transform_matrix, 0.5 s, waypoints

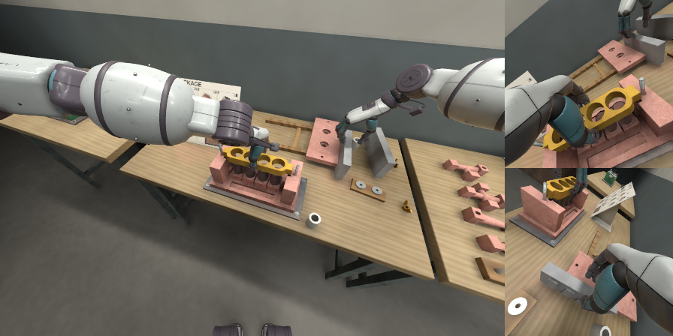R 740 -414 146, -5 -14 -99, 35 92 -15, 43, tips 21 26 153, 30 89 154, 6 90 154. L 612 -18 166, -1 -1 -100, -94 34 1, 54, tips 21 -22 153, 30 -96 155, 6 -97 154. Base. Head 0 51. Camera 209 0 615, 63 0 -78, 0 -100 0
right matrix: -0.935 0.352 -0.048 0.740 0.355 0.925 -0.138 -0.414 -0.005 -0.146 -0.989 0.146; gripper: 0.043; thumb: 0.021 0.026 0.153; index: 0.030 0.089 0.154; middle: 0.006 0.090 0.154
left matrix: -0.341 -0.940 -0.013 0.612 -0.940 0.341 -0.008 -0.018 0.012 0.009 -1.000 0.166; gripper: 0.054; thumb: 0.021 -0.022 0.153; index: 0.030 -0.096 0.155; middle: 0.006 -0.097 0.154
base: 0.000 0.000 0.000
head: 0.000 0.891

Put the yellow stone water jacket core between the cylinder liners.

right matrix: -0.935 0.353 -0.044 0.740 0.355 0.925 -0.138 -0.415 -0.008 -0.145 -0.989 0.146; gripper: 0.044
left matrix: -0.333 -0.943 -0.003 0.612 -0.943 0.333 0.000 -0.016 0.001 0.003 -1.000 0.154; gripper: 0.039; thumb: 0.023 -0.051 0.146; index: 0.029 -0.077 0.150; middle: 0.006 -0.085 0.151
